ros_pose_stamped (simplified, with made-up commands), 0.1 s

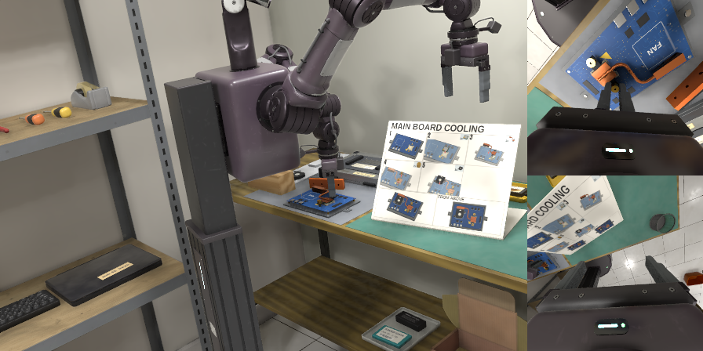R 471 -349 390, 0 0 -100, 0 -100 0, 110. L 337 136 44, -2 1 -100, 49 87 0, 14. Base. Camera -500 -1446 717, 34 89 -31, 90 -40 -15
right_pose: {position: {x: 0.4708, y: -0.3494, z: 0.3900}, orientation: {x: -1.000, y: 0.000, z: 0.001, w: 0.001}}
right_gripper: {position: 0.1100}
left_pose: {position: {x: 0.3372, y: 0.1361, z: 0.0442}, orientation: {x: -0.255, y: -0.967, z: -0.003, w: 0.011}}
left_gripper: {position: 0.0136}
base: {forward: 0.0000, left: 0.0000, turn_left: 0.000}

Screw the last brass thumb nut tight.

right_pose: {position: {x: 0.4710, y: -0.3496, z: 0.3898}, orientation: {x: -1.000, y: 0.000, z: 0.001, w: 0.001}}
left_pose: {position: {x: 0.3370, y: 0.1371, z: 0.0428}, orientation: {x: -0.383, y: -0.924, z: -0.001, w: -0.001}}
left_gripper: {position: 0.0103}
